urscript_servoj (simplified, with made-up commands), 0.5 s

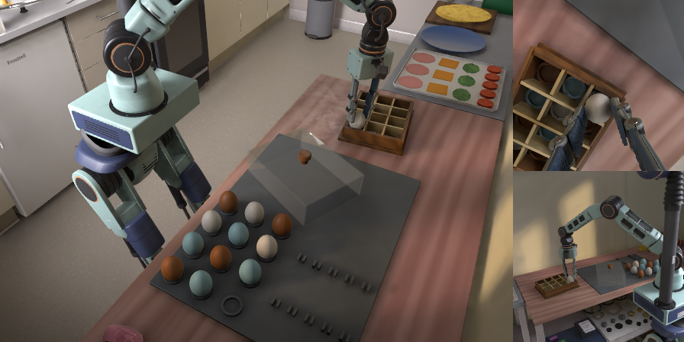R joints -44 46 -17 78 14 58 63, 526 321 82, 0 0 -100, -63 -77 0, 38. Torso joints 373. Base. Camera 737 -642 720, -36 65 -67, 87 49 0
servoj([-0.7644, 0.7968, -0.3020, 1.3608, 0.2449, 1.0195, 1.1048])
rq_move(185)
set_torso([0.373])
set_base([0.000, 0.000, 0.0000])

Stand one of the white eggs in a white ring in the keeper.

servoj([-0.7613, 0.8141, -0.2962, 1.3713, 0.2500, 0.9901, 1.1009])
rq_move(188)
set_base([0.000, 0.000, -0.0001])
